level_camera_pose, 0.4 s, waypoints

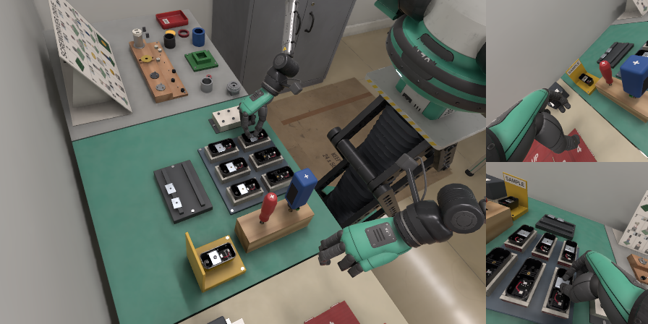R 116 750 666, 11 95 -30, -94 0 -33, 0, tips 15 39 124, 16 59 125, 6 44 66, -10 42 59, -22 41 54. L 260 585 232, 0 100 3, 98 0 20, 54, tips 15 -12 124, 23 -81 125, 6 -81 126, -10 -40 66, -21 -40 59. Base. Camera 1584, 9 80 59, 99 -11 0
R529688417511595470406500467000t500500500i500500500m500500500r500500500l500500500 L565646308500600503598500520054t500500500i500500500m500500500r500500500l500500500 B500500500

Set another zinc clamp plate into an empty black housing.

R529688416511595470406500467005t500494500i499502500m500501506r500498505l501498505 Lt500501500
